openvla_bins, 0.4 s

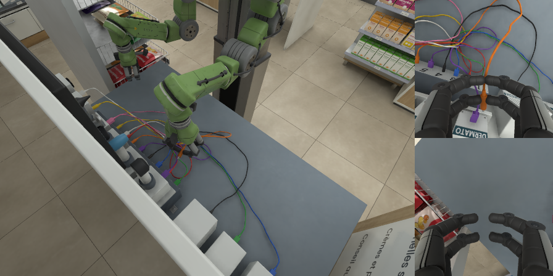R -345 -295 1055, -1 52 86, 21 84 -51, 15, tips 19 -16 130, 18 16 130, -18 16 131, -18 -16 131. L -73 33 714, 0 53 85, 91 35 -21, 0, tips 19 8 130, 18 -6 130, -18 -10 129, -18 10 129. Base. Camera 821, 1 -52 -85

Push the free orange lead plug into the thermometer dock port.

128 128 128 128 128 128 31 128 128 128 128 128 128 128 128 128 128 128 128 68 112 145 129 147 158 0 128 128 128 128 128 128 128 128 128 128 128 128 128 128 128
